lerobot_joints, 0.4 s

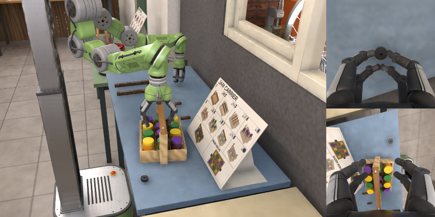R joints 60 -13 86 40 120 148 -110, 296 -570 239, 0 0 -100, -98 18 0, 65, tips 18 -41 146, 18 41 146, -18 40 146, -18 -41 146. L joints 2 32 8 47 147 104 25, 611 212 32, 0 0 -100, 51 86 0, 22, tips 19 19 146, 18 -19 146, -18 -7 142, -18 6 142. Torso joints 800. Base. Camera 72 -1545 841, 21 85 -48, 97 -24 -1
{"right_j1.pos": 60.2, "right_j2.pos": -13.3, "right_j3.pos": 86.0, "right_j4.pos": 40.2, "right_j5.pos": 119.9, "right_j6.pos": 148.0, "right_j7.pos": -110.2, "right_grip.pos": 52, "right_thumb_x.pos": 18.4, "right_thumb_y.pos": -40.5, "right_thumb_z.pos": 145.9, "right_index_x.pos": 18.4, "right_index_y.pos": 40.8, "right_index_z.pos": 146.4, "right_middle_x.pos": -18.4, "right_middle_y.pos": 40.4, "right_middle_z.pos": 146.0, "right_ring_x.pos": -18.4, "right_ring_y.pos": -40.8, "right_ring_z.pos": 146.3, "left_j1.pos": 1.6, "left_j2.pos": 32.1, "left_j3.pos": 7.9, "left_j4.pos": 46.8, "left_j5.pos": 147.1, "left_j6.pos": 104.4, "left_j7.pos": 25.1, "left_grip.pos": 17, "left_thumb_x.pos": 18.5, "left_thumb_y.pos": 19.0, "left_thumb_z.pos": 145.9, "left_index_x.pos": 18.4, "left_index_y.pos": -18.7, "left_index_z.pos": 145.9, "left_middle_x.pos": -18.4, "left_middle_y.pos": -6.6, "left_middle_z.pos": 142.3, "left_ring_x.pos": -18.4, "left_ring_y.pos": 6.4, "left_ring_z.pos": 142.2, "t1.pos": 799.8, "forward.pos": 0.0, "left.pos": 0.0, "turn_left.pos": 0.0}

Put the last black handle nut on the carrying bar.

{"right_j1.pos": 60.1, "right_j2.pos": -13.3, "right_j3.pos": 86.0, "right_j4.pos": 40.2, "right_j5.pos": 119.9, "right_j6.pos": 148.0, "right_j7.pos": -110.1, "right_grip.pos": 53, "right_thumb_x.pos": 18.4, "right_thumb_y.pos": -40.7, "right_thumb_z.pos": 145.9, "right_index_x.pos": 18.4, "right_index_y.pos": 41.9, "right_index_z.pos": 146.2, "right_middle_x.pos": -18.4, "right_middle_y.pos": 40.7, "right_middle_z.pos": 146.0, "right_ring_x.pos": -18.4, "right_ring_y.pos": -40.6, "right_ring_z.pos": 146.3, "left_j1.pos": 1.6, "left_j2.pos": 31.1, "left_j3.pos": 9.7, "left_j4.pos": 48.2, "left_j5.pos": 145.5, "left_j6.pos": 107.8, "left_j7.pos": 23.5, "left_grip.pos": 6, "left_thumb_x.pos": 18.5, "left_thumb_y.pos": 8.7, "left_thumb_z.pos": 142.2, "left_index_x.pos": 18.4, "left_index_y.pos": -2.9, "left_index_z.pos": 140.4, "left_middle_x.pos": -18.4, "left_middle_y.pos": -3.1, "left_middle_z.pos": 140.9, "left_ring_x.pos": -18.4, "left_ring_y.pos": 2.9, "left_ring_z.pos": 140.8, "t1.pos": 799.8, "forward.pos": 0.0, "left.pos": 0.0, "turn_left.pos": 0.0}
